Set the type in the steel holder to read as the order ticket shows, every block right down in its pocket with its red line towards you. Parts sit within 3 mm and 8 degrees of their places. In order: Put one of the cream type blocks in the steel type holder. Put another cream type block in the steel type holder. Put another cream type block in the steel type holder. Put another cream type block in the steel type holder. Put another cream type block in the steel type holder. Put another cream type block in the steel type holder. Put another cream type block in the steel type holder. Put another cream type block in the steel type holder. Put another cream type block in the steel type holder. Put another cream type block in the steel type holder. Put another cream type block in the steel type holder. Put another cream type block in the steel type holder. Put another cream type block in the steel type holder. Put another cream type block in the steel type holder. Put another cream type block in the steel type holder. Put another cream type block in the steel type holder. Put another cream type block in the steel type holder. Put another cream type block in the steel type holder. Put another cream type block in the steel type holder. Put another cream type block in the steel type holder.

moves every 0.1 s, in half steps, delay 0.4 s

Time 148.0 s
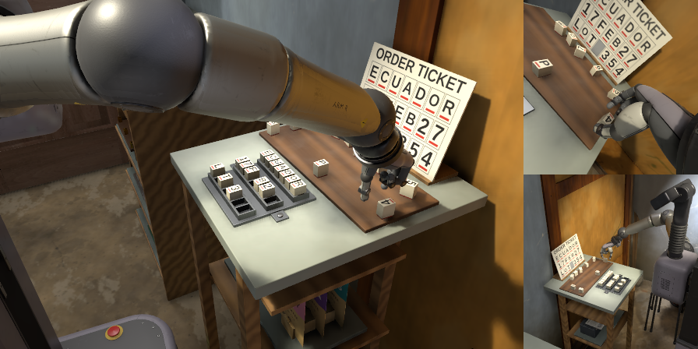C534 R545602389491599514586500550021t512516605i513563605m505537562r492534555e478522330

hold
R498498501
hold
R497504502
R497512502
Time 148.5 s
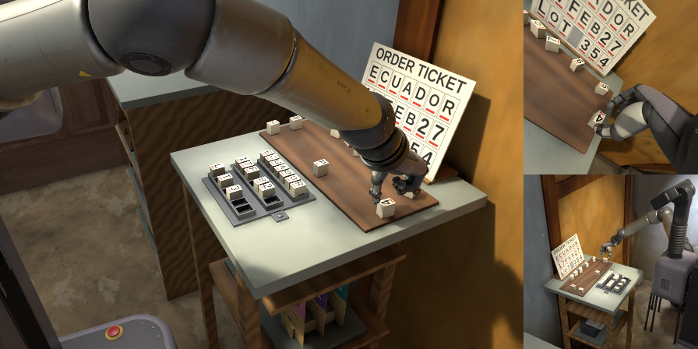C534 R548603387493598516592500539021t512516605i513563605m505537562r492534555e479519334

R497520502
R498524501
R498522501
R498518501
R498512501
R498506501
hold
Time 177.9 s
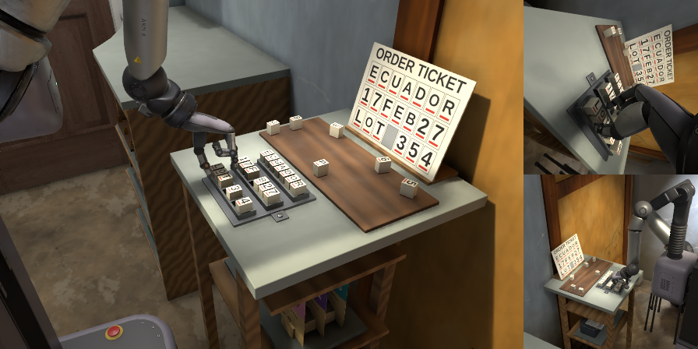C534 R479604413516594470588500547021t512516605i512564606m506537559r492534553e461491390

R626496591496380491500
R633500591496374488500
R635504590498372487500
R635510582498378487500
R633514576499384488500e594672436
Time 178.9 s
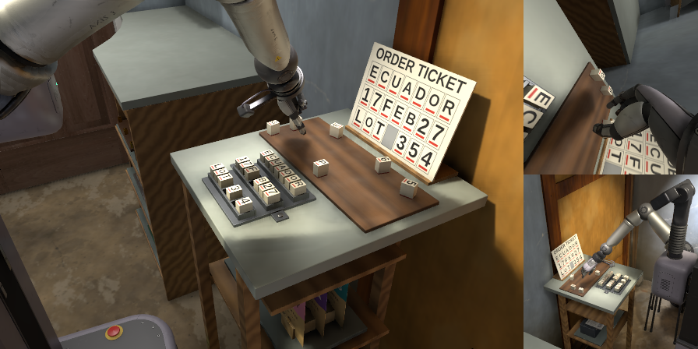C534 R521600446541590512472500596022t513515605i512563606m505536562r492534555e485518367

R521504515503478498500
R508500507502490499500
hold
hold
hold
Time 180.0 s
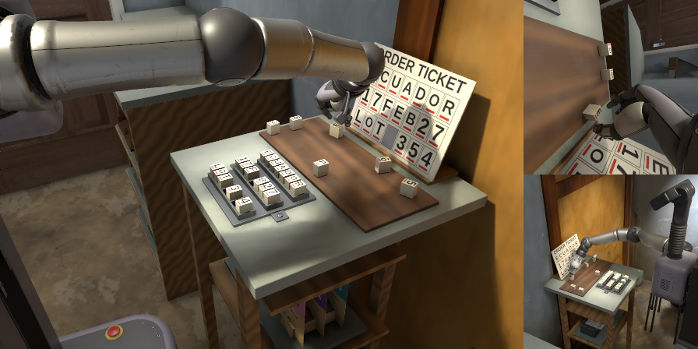C534 R537603455534588532431500573022t513515605i512563606m505536562r492534555e487540379

R497516502
hold
R497502500
hold
hold
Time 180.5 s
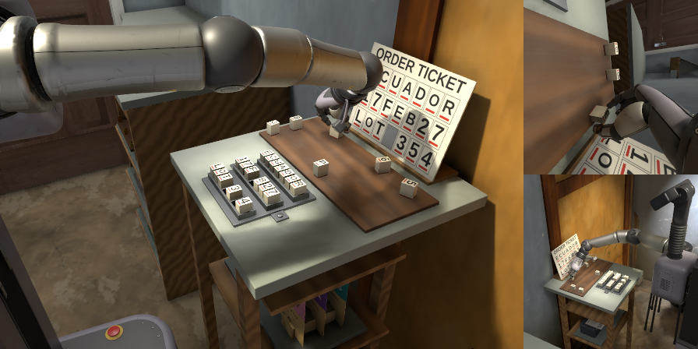C534 R537608456534588532431500573022t513515605i512563606m505536562r492534555e487543380

hold
R498498501t500505500i500493500
Rt500512500i500492500
Ri500492499
Rt500506499i501493499
R498490501t500501499
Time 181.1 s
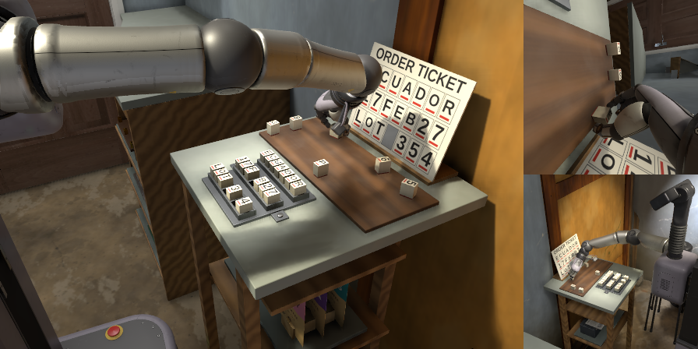C534 R537608455534588532431500573022t513515605i512563606m505536562r492534555e487544380

R497480500t500505498i501491498m500500498r500500499
R497464500m500500497r500500497
R496452498500502500500t501507498
R488446494500510500500m500500497
R480446483500524500500r500500498
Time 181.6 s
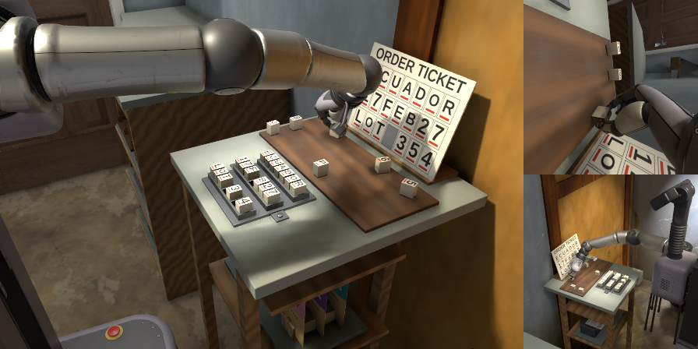C534 R537608456534588532431500573011t512522605i513556606m505536562r492534555e487543380

R461460467500544500500
R443474450500564500500m500500498r500500498
R424488437500582500500
R410494427501594502500
R404498419502604503500
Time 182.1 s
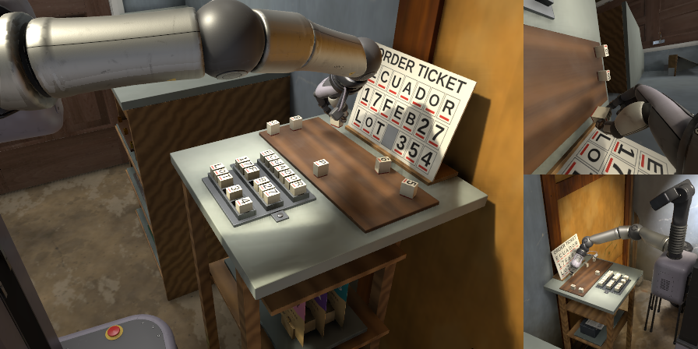C534 R535599454536588530437500578010t513522604i513555606m505537558r492534552e488532372

R406498412501610502500e405350580
R412500406500614500500r499501499
R416502403499616498500
R418506401497614500500
R418510404496612498500e401458612
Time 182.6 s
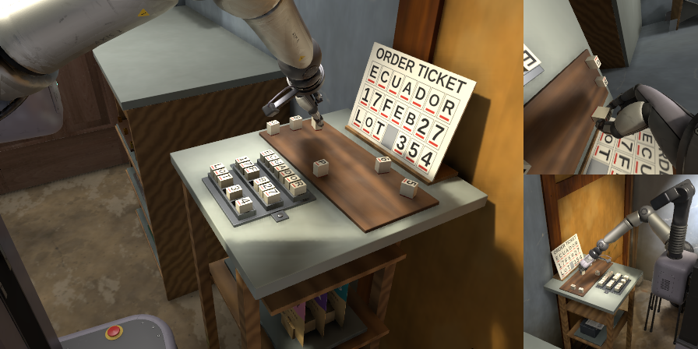C534 R520597441546589505490500599010t513522604i513555606m505537556r492534550e478503370

R422514413497604500500e431480582
R427516424497594500500e458496558
R443514442498572501500e482504530
R459512461498550501500e498506514
R475508479498528501500e505506504
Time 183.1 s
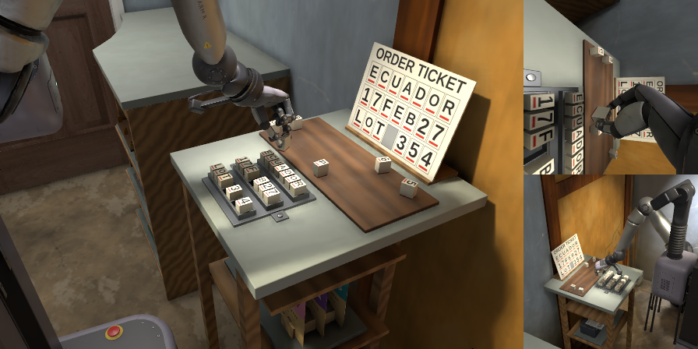C534 R504598421536589472563499578010t513522604i513555606m505537556r491535549e459489390

Re506504501
hold
hold
hold
R500504503
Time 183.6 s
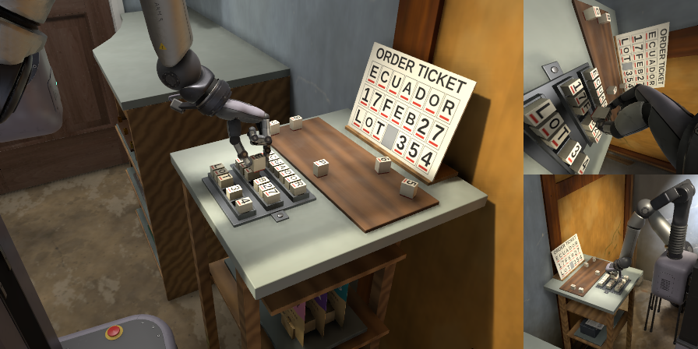C534 R494600410522588459589500545010t513522604i513555606m505537556r491535549e457490394

R500508503
R500518503
R500526500
R500530500500502500500
R498532501
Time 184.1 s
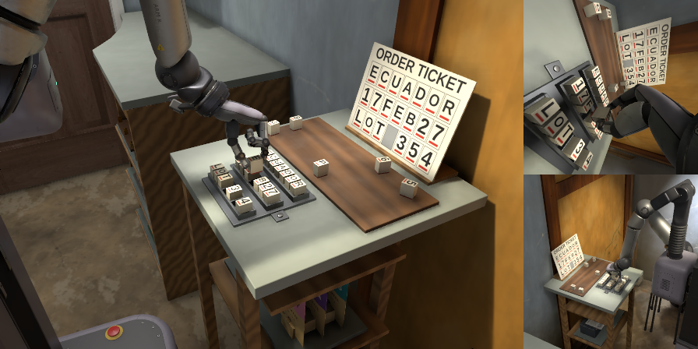C534 R494600410521588458589500545010t513522604i513555606m505537556r491535549e458490394

R498530501e523528508
R498526501e527526500
R500520500e529522492
R500514500e526518488
Re517512490
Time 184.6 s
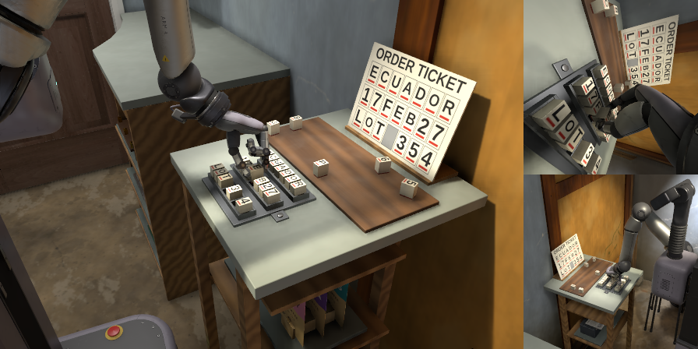C534 R494606411521588458590500544010t513522604i513555606m505537556r491535549e461495397

hold
hold
hold
Rt501505499i501495499
Rt500502500i500498500
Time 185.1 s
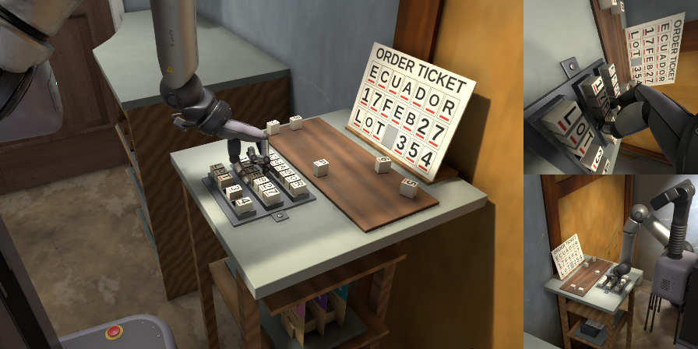C534 R494609410521588458590500544010t512522604i512555606m505537556r491535549e465498395

Rt500499500i500501500
R498496501t500498500i500502500
R498470501t500497500i500503500
R498442501t500496500i500504500
R498424501t500495500i500507500m500500502r500499503
R497426500i500505499m500499503r500499504
R497446500m500500505r500499505
hold
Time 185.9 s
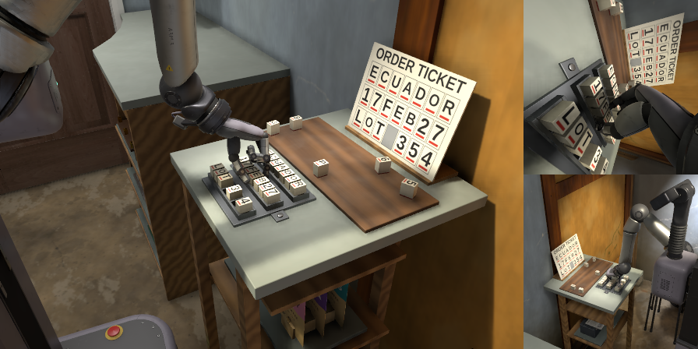C534 R494606411521588458590500544016t512519604i512558606m505537556r491535549e464495394

R498488501m500501503
hold
Rm500500501r501500501
hold
Rr500500501
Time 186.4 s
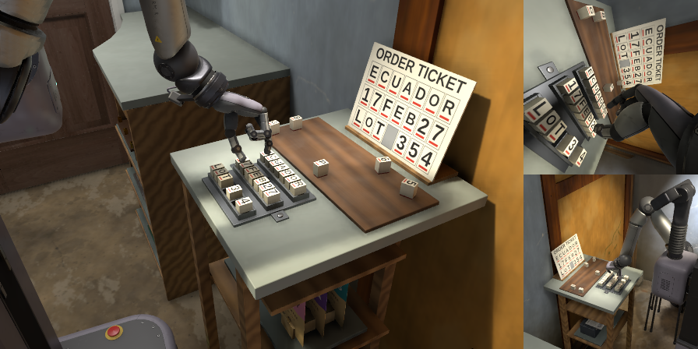C534 R494596410521588458590500544022t512515604i512563605m505537561r491534555e458487389

hold
hold
hold
R502500499
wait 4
B496499500
B487498500
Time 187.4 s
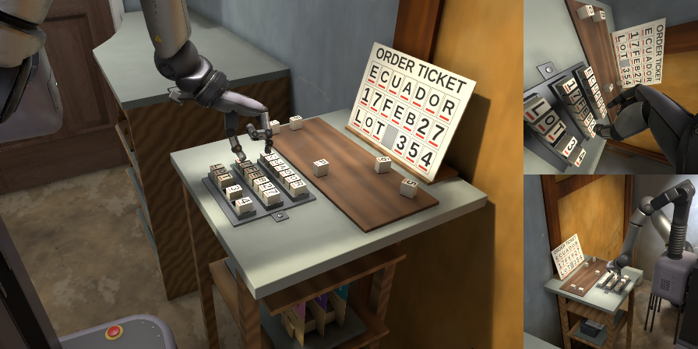C534 R494596410521588458590500544022t512515604i512563605m505537562r491534556e458487389

B479496500
B480496500
R494496499 B489498500
hold
hold
hold
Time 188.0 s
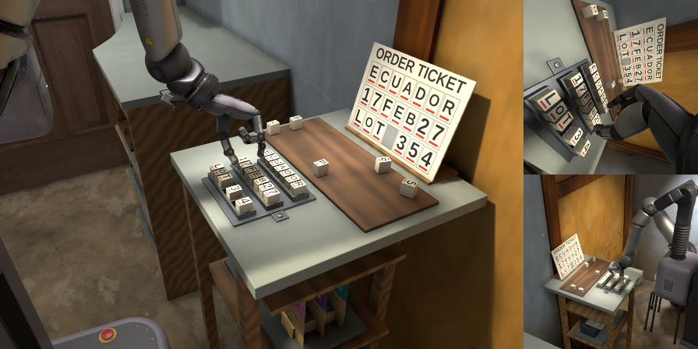C534 R488596407521588458590500544022t512515604i512563605m505537562r491534556e452487385

hold
hold
hold
hold
R510500500503504500500
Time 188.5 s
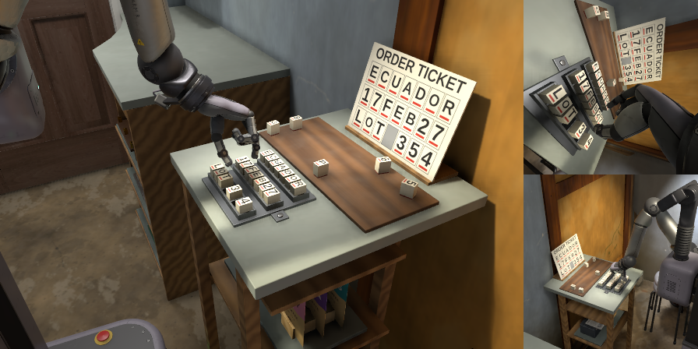C534 R488596407520588458590500544022t512515604i512563605m505537562r491534556e452487385

R523500498506510501500
R552502494514524505500
R583506491520536507500
R616508489529550509500
R641510486533560508500
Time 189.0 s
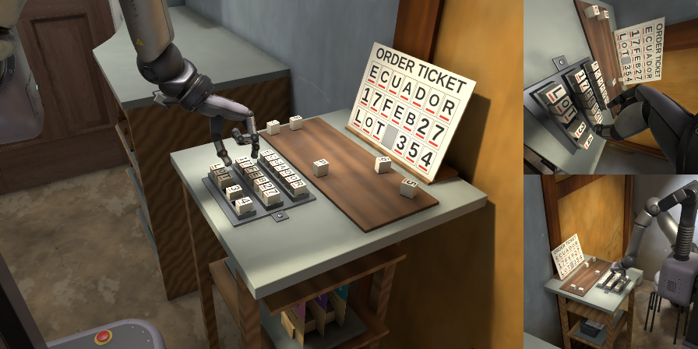C534 R489596407520589459591500542022t512515604i512563605m505537562r491534556e452488384

R654510484538568504500
R659512480541570502500
R659512480542572497500
R658512479541572492500
R656510480539572489500
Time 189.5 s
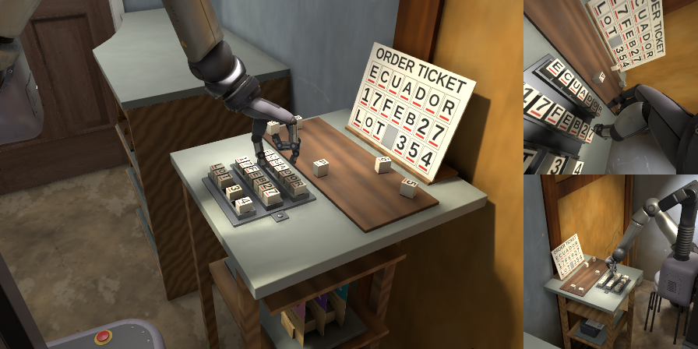C534 R511598405503596472599500510022t512515604i512563605m505537562r491534556e462494378

R653510482538570484500
R640510485534564482500
R622510487529556482500
R587506491521542485500
R556504496515528489500
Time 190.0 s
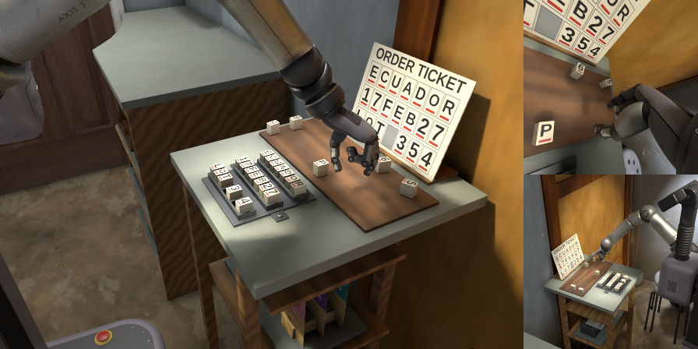C534 R542601402500600500592500462022t512515604i512563605m505537562r491534556e475510372

R529500499507516492500
hold
hold
R498498501
hold
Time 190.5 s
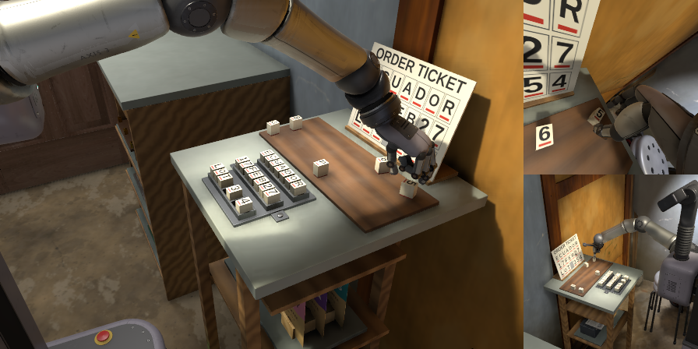C534 R560603401510599513578500437022t512515604i512563605m505537562r491534556e480525374

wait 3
R497496502
hold
hold
R497504502
R496514505
R496522505
R498526504
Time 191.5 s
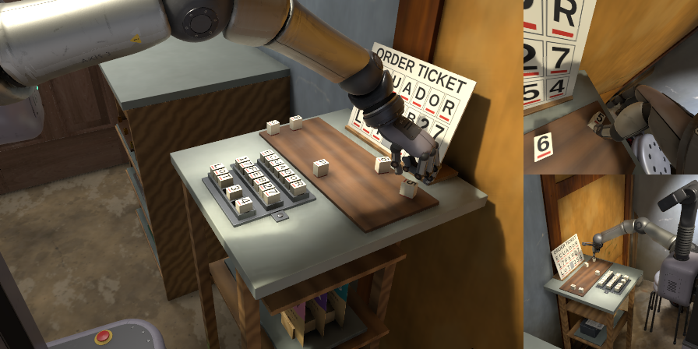C534 R561602401511598513577500436022t512515604i512563605m505537562r491534556e480525374

R498522501
R498516501
hold
hold
hold
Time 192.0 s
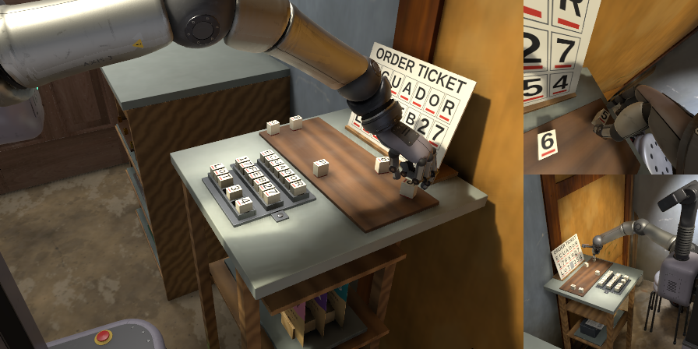C534 R561606401511599513577500436022t512515604i512563605m505537562r491534556e480528375

hold
Rt500508500i500492500
R497498500500502500500t500512500i500489500
Rt501511500i501489500
Rt501503499i501497499m500500499r500500499
R498490501t501504499i501496499m500500497r500500497
R498482501
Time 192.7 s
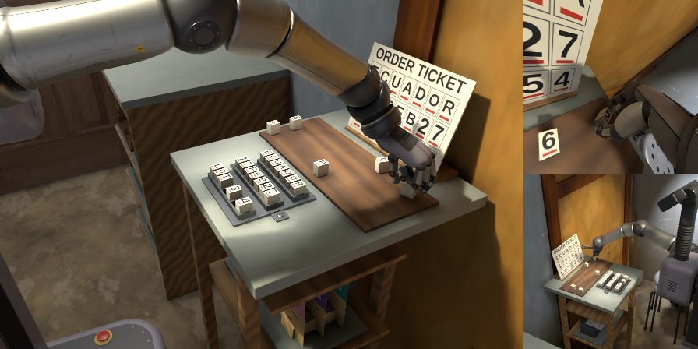C534 R561608402511598513577500436016t512519604i512560605m505537562r491534556e480529376

R498464501t500507499i500494499m500500497
R494452502500498500500m500500497r500500498
R483444500500492500500
R464446499500484500500
R434460494500470500500m500500498r500501498e473404463
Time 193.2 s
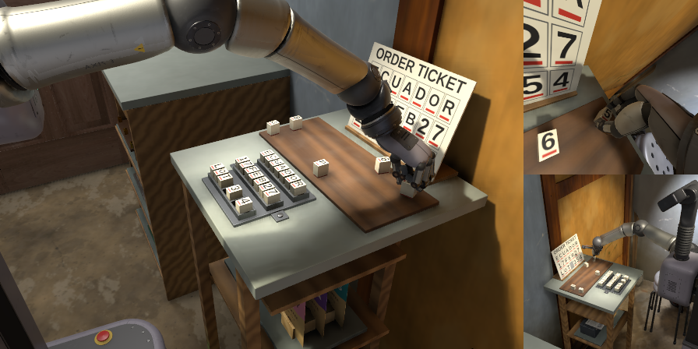C534 R561607401511599513576500435011t513523605i513556605m505537560r491534553e480528375

R402474492500456500500
R376488489500444500500
R357494488501438502500
R345500487500434503500
R340502488500432503500e456436416
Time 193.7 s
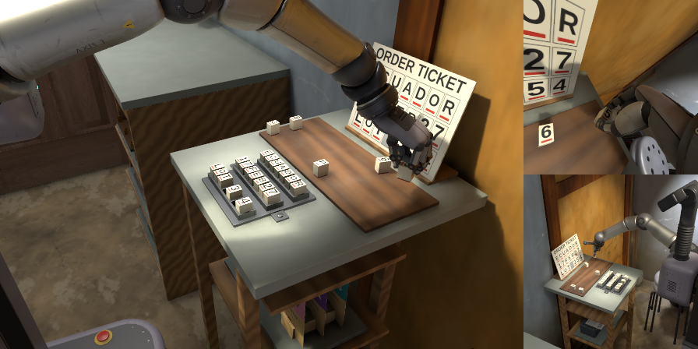C534 R555597401510598514583499444010t512523605i512556605m506537556r491534551e476513370

R340504488500430503500e465460392
R341504490500428503500e470482378
R342506491501428502500
R346508493501430502500
R358510495501436502500
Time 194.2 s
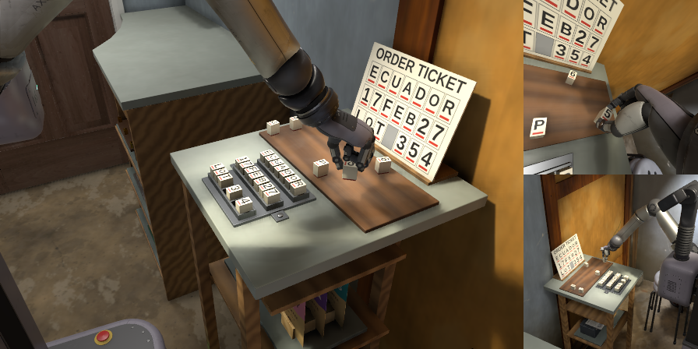C534 R527596398504599517599499483010t512523605i512556605m506537556r491535550e467496357

R375512495500444500500
R406510497500458500500
R437508499500472500500
hold
R486502501
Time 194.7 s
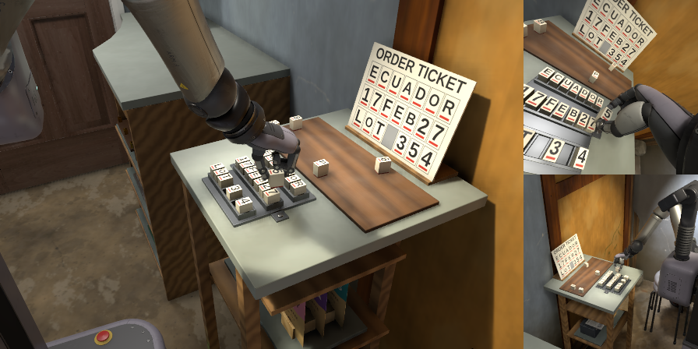C534 R497598396495598517596500529010t512523605i512556605m506537556r491535550e462497335

hold
hold
hold
hold
hold
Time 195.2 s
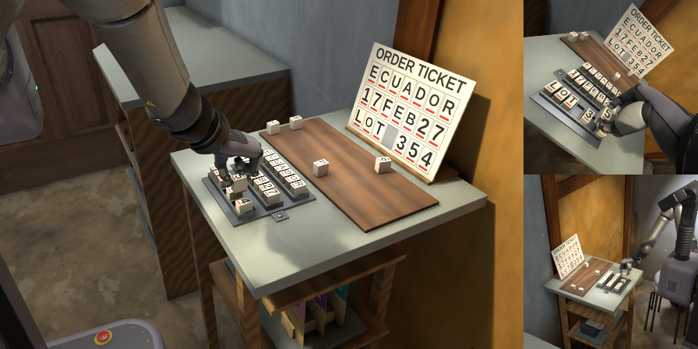C534 R487599395492598516590500544010t512523605i512556605m506537556r491535550e461499331

hold
R501500502
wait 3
R498504501500498500500
R499508498
R499518498
R499526498
R498530501
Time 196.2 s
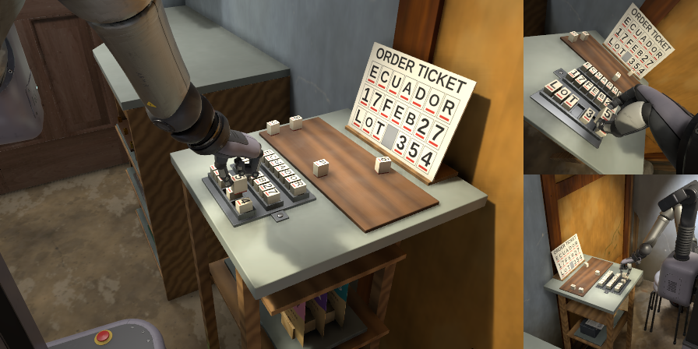C534 R487599395492598516590500544010t512523605i512556605m506537556r491535550e461499331

R498532501
R498530501
R498526501
R498520501
R500514503
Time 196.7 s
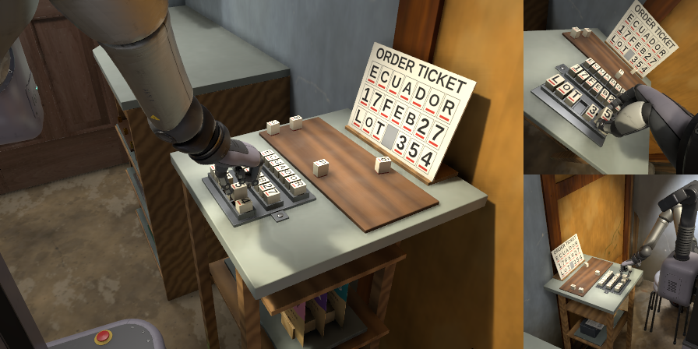C534 R487604395492598516589500545010t512523605i512556605m506537556r491535550e464504330

hold
hold
hold
hold
Rt500503499i501497499
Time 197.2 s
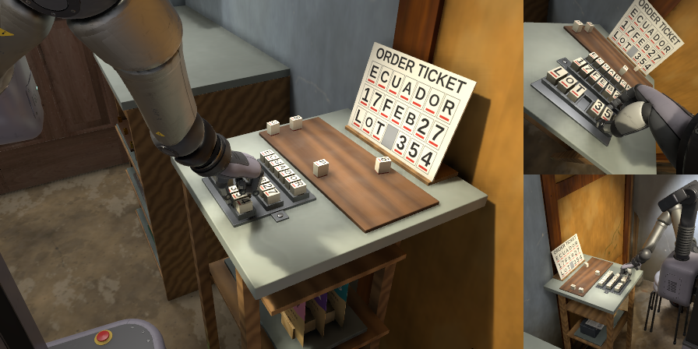C534 R487608395492598516589500545010t512523605i512556605m506537556r491535550e467508330

Rt500501500i500501500
Rt500499500i500502500
R498492501t500497500i500503500
R498442501t500496500i500503500
R498388501t500492500i500507500m500500502r500500501e421390513
R496356501t500493500m500500504r500499503e384360525
R493358500m500500505r500499504e373366536
R490400497m500500504r500499504e398408530
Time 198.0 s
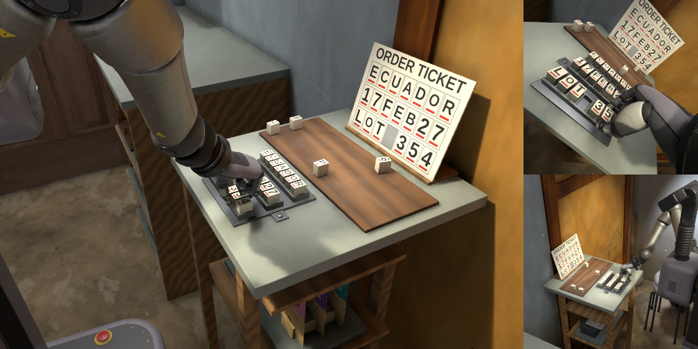C534 R487607395492598516589500545015t512520605i513559605m506537556r491535550e466506330

R492444496t501499500m500500503e436450517
R493480498e472482506
R497494500e491494501
Re498498501
hold
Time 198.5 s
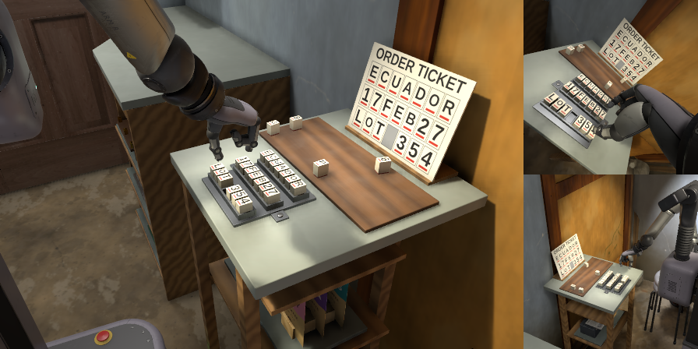C534 R486584395492598516589500545024t512514605i512565605m506536561r491533555e446484335

hold
Rr500500501
hold
hold
hold
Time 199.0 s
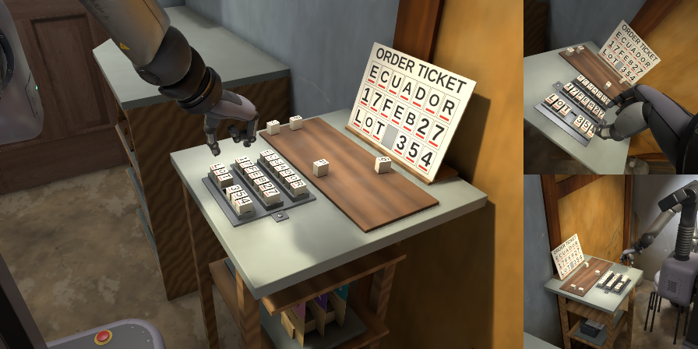C534 R486583394492598516589500545024t513514605i512565605m506536562r491533555e444483335

hold
hold
hold
hold
hold
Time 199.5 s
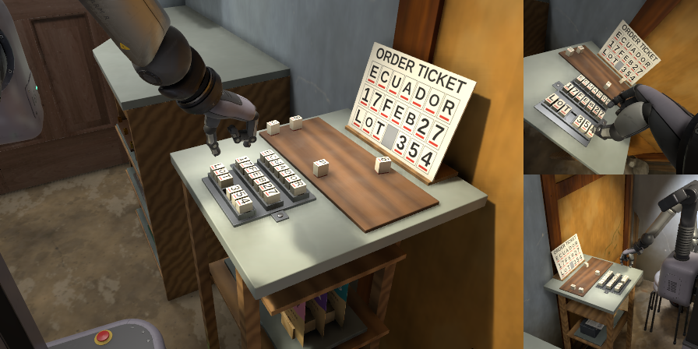C534 R486583394492598516589500545024t513514605i512565605m506536562r491533556e444483335

done
